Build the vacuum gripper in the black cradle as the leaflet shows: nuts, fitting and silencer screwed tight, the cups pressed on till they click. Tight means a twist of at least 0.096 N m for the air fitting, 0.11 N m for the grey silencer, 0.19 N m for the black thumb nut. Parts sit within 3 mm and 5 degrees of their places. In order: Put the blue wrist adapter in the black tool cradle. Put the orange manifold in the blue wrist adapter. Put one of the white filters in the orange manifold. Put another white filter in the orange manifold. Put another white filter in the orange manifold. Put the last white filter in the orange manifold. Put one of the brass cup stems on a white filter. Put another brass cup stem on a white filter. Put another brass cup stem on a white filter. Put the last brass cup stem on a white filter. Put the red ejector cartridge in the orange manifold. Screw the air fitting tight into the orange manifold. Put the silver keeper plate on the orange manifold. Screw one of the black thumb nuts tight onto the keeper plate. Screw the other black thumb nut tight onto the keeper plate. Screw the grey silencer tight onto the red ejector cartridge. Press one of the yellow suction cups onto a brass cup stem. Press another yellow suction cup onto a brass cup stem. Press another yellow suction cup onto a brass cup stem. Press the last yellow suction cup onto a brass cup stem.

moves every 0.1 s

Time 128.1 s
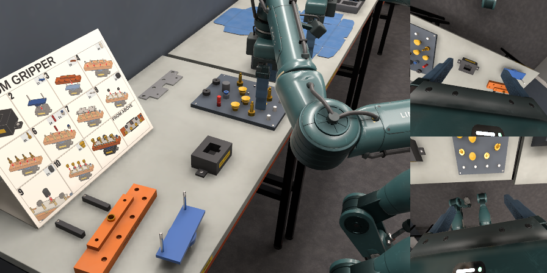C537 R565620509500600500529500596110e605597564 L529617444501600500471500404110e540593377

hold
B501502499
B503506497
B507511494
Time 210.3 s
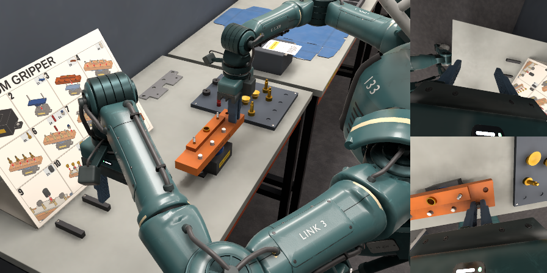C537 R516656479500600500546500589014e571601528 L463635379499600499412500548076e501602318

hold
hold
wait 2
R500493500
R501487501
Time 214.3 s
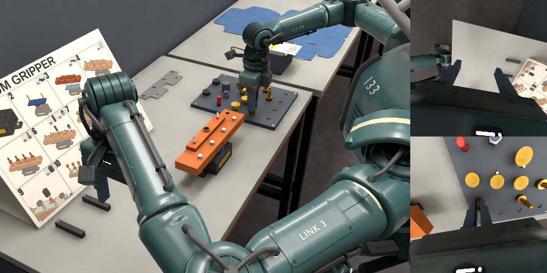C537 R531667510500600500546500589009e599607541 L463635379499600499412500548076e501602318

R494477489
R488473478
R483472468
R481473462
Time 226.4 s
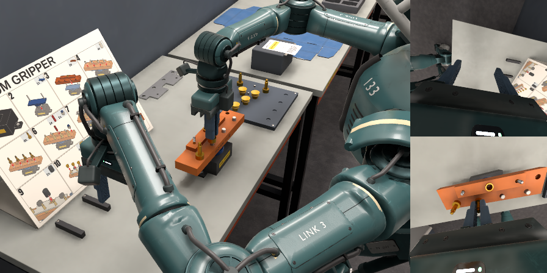C537 R501650454500600500546500589009e552598508 L463635379499600499412500548076e501602319

R500505500
R500505500
R501505500
R501505500
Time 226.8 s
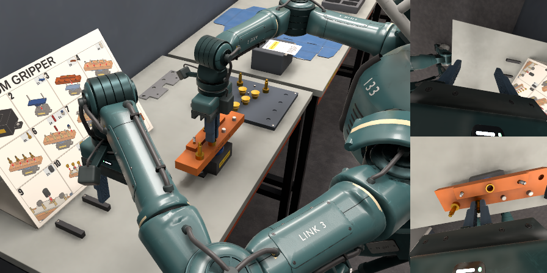C537 R501652454500600500546500589009e552599508 L463635379499600499412500548076e501602319

hold
hold
R500501500500500500514
R500501500500500500509
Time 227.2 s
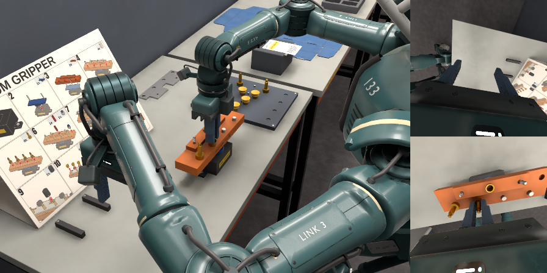C537 R501653454500600500546500589018e552599508 L463635379499600499412500548076e501602319

hold
hold
hold
hold
R500492500
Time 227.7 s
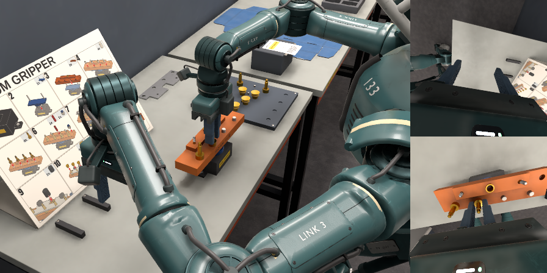C537 R501652454500600500546500589018e552600508 L463635379499600499412500548076e501602319

R500484501
R500476502
R502475506500500500506
R507484516
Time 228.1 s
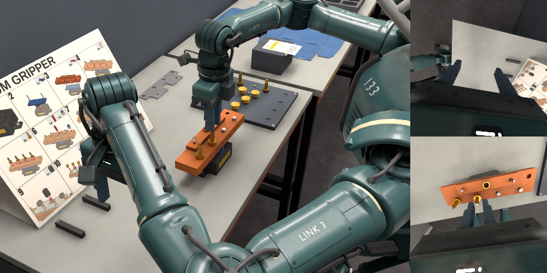C537 R502643456500600500546500589023e553595509 L463635379499600499412500548076e501602319

R514496527
R519505539
R522508546e532501535
R523509548e536502535
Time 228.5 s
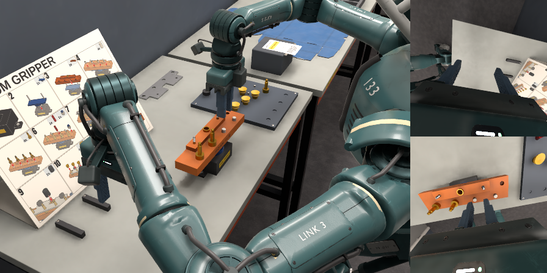C537 R510645472499600500546500589024e563596521 L463635379499600499412500548076e501602319

R523509548
R523509549
R524510549
R523509548
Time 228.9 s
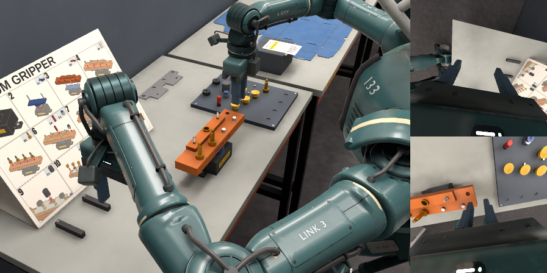C537 R520649492499600500546501589024e580598534 L463635379499600499412500548076e501602318

R523509548
R523509549
R524510549
R523509548
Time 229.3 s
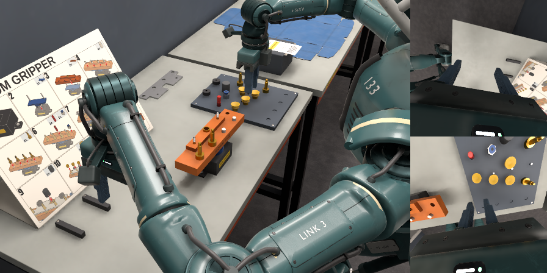C537 R530653513499600500546501589024e597601541 L463635379499600499412500548076e501602318

R523509548
R523509549
R523509548e533501502
R521509543e527498501
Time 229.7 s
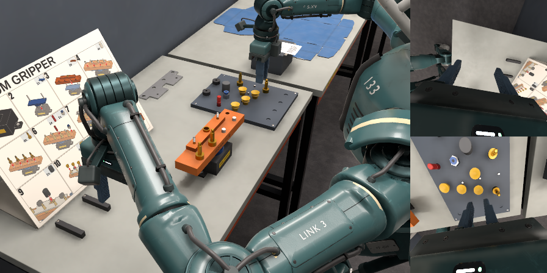C537 R540657533500600499546501589024e612603543 L463635379499600499412500548076e501602318

R518508537e522500501
R512507525
R507507514
R502505505
